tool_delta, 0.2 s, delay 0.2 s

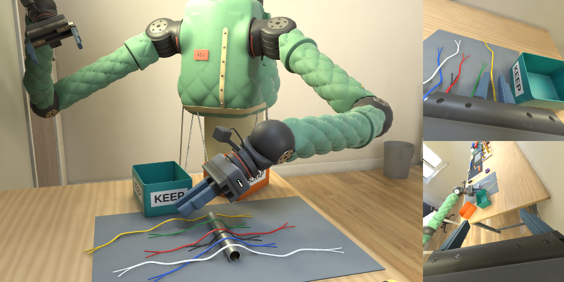R -410 46 1112, 43 55 -72, -90 33 -28, 110. L -52 314 713, -81 54 -24, -29 0 96, 20. Camera 352, 0 25 97, 100 0 0

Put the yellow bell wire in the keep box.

R500500500500500500500 L490500515501500500500
